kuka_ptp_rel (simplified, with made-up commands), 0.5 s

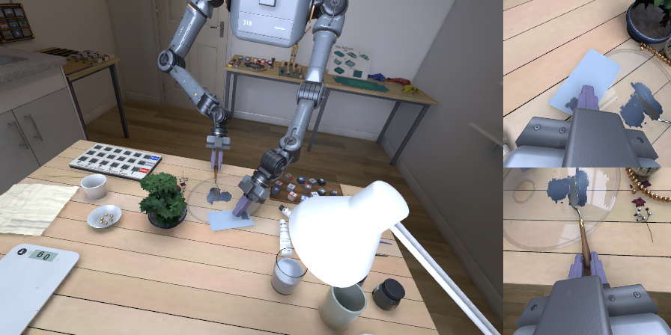R joints 18 30 -69 95 0 -56 55, 432 -69 20, 52 12 -85, 30 -95 5, 16. L joints 28 0 -12 45 -26 -33 -4, 653 81 21, 50 -38 -77, -61 -79 -1, 0. Torso joints 520. Base. Camera 1187 164 616, -80 -9 -59, -21 97 13

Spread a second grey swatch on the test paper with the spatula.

R: PTP_REL {A1 2.23, A2 -7.04, A3 -2.90, A4 -4.48, A5 2.20, A6 -3.32, A7 -0.69}
R: GRIP(0.0)
L: PTP_REL {A1 0.07, A2 -0.10, A3 -0.06, A4 -0.27, A5 0.13, A6 0.17, A7 -0.07}
L: GRIP(0.1)
